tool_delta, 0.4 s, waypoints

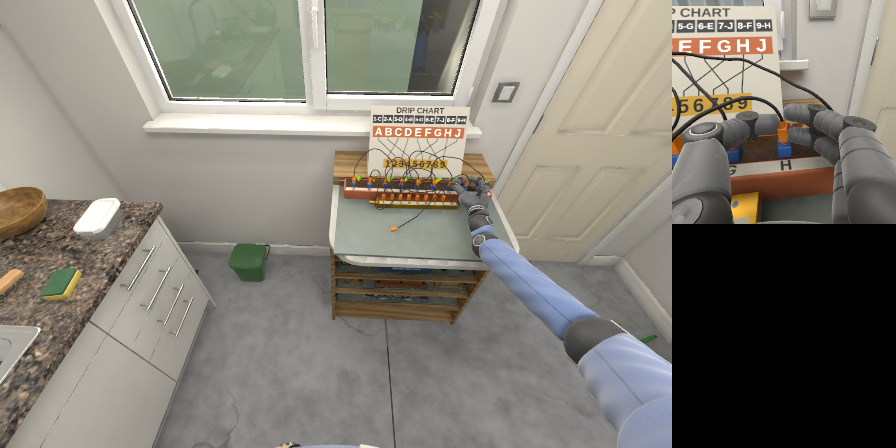R 551 757 962, 14 0 99, 98 10 -14, 6, tips 0 -17 158, 15 8 159, -15 15 160. Base. Camera 1711, 0 73 68, 100 0 0

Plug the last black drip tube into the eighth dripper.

R500500500500500500494t500510495i500495497m500491496 B500500500
